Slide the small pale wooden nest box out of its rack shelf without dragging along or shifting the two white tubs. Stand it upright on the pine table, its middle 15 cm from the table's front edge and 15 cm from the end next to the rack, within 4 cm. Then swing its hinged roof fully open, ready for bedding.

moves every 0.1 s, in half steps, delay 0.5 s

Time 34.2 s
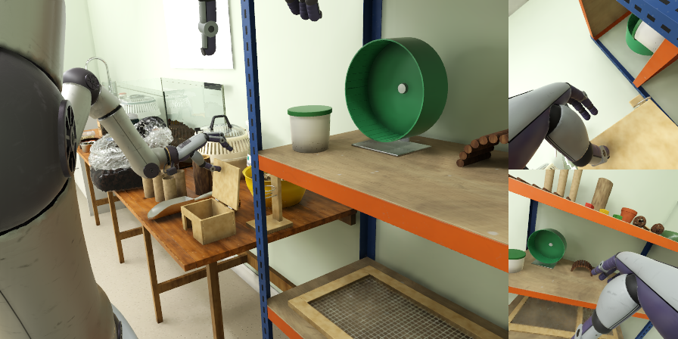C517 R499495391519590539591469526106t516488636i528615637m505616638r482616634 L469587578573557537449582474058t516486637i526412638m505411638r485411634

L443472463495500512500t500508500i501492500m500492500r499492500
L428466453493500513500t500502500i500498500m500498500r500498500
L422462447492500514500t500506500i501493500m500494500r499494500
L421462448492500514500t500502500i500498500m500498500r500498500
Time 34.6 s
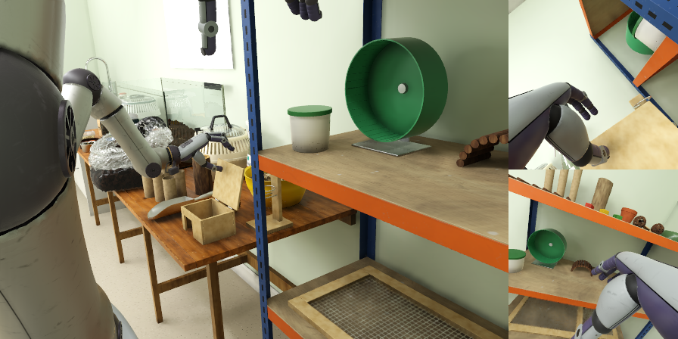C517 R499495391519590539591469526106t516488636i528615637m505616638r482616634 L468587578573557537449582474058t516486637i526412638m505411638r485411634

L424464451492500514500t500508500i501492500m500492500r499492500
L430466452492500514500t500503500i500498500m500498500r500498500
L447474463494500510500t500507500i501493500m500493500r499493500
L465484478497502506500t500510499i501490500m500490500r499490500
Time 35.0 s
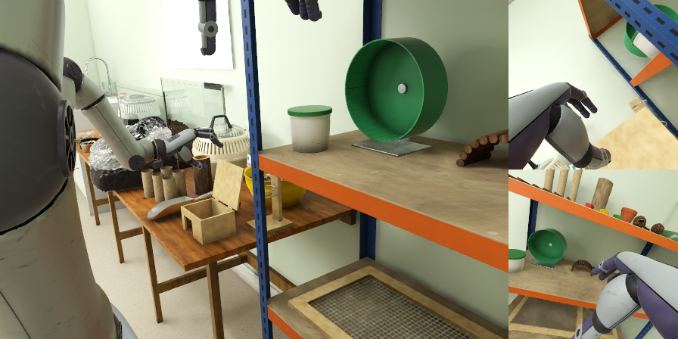C517 R499495391519590539591469526106t516488636i528615637m506616638r482616634 L455581569568564535443577471069t516491637i526406638m505406638r484405634

L483494491t500510500
hold
L500500500
hold
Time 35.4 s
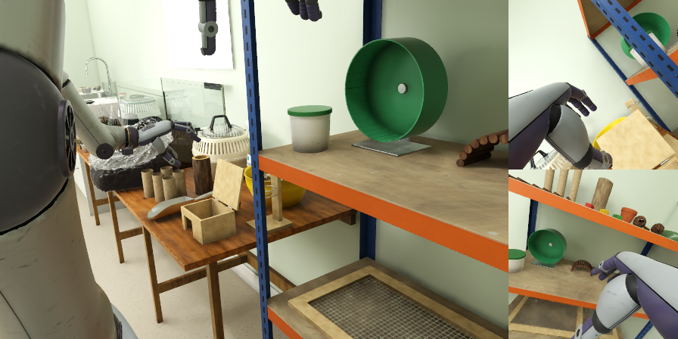C517 R499495391519590539591469526106t516488636i528615637m505616638r482616634 L439573559561572532436569467080t516497637i527401638m505400638r484400634

hold
hold
hold
hold
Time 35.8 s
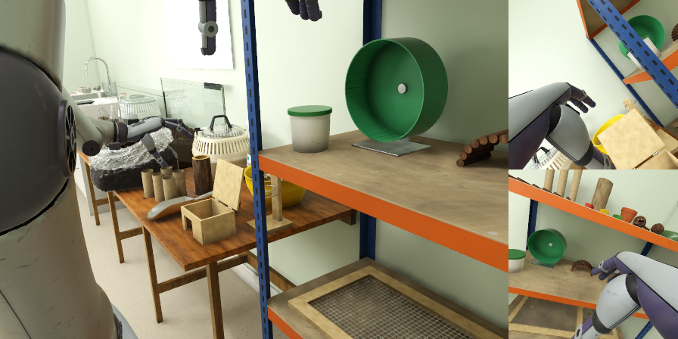C517 R499495391519590539591469526106t516488636i528615637m505616638r482616634 L435572557560574531434567467101t516508637i528390638m505390638r483390634

hold
hold
hold
hold
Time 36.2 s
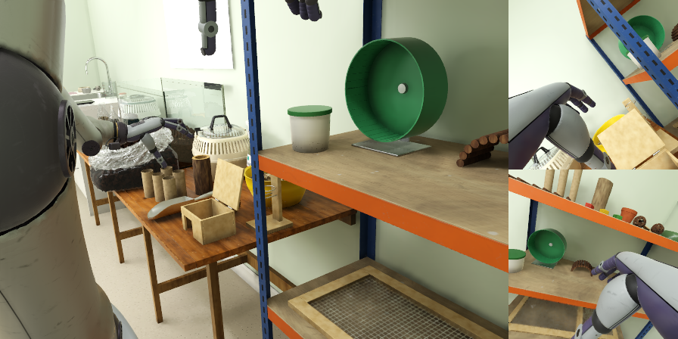C517 R499495391519590539591469526106t516488636i528615637m505616638r482616634 L435572557560574531434567467100t516507637i528390638m506390638r483390634

hold
hold
hold
hold
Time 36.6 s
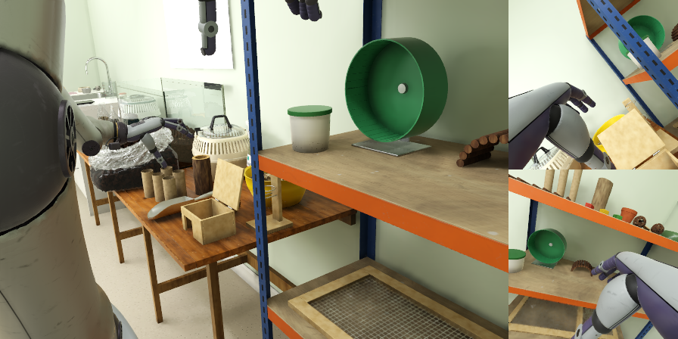C517 R499495391519590539591469526106t516488636i528615637m506616638r482616634 L435572557560574531434567467100t516507637i528390638m506390638r483390634

done
